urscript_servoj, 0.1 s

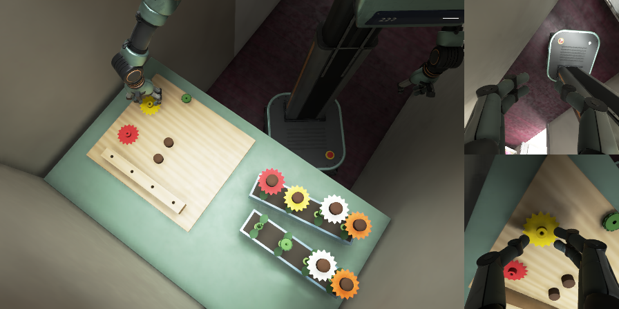R joints -44 64 53 105 -42 -148, 91 -716 54, 0 1 -100, -5 100 1, 39, tips 0 -28 146, 12 27 147, -12 27 147. L joints -59 3 114 0 -55 93, 54 253 12, 0 3 -100, 1 -100 -3, 39, tips 0 29 145, 12 -28 147, -12 -28 147. Torso joints 932. Base. Camera 592 -433 1168, -25 1 -97, 3 100 1
servoj([-0.7729, 1.1089, 0.9191, 1.8365, -0.7324, -2.5850]) # right
rq_move(177) # right
set_thumb([0.000, -0.028, 0.146]) # right
set_index([0.012, 0.027, 0.147]) # right
set_middle([-0.012, 0.027, 0.147]) # right
servoj([-1.0239, 0.0446, 1.9852, -0.0057, -0.9582, 1.6234]) # left
rq_move(175) # left
set_thumb([0.000, 0.029, 0.145]) # left
set_index([0.012, -0.028, 0.147]) # left
set_middle([-0.012, -0.028, 0.147]) # left
set_torso([0.932])
set_base([0.000, 0.000, 0.0000])

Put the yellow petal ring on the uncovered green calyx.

servoj([-0.7706, 1.1076, 0.9151, 1.8390, -0.7344, -2.5900]) # right
set_index([0.012, 0.026, 0.147]) # right
set_middle([-0.012, 0.028, 0.147]) # right
set_thumb([0.000, 0.029, 0.146]) # left
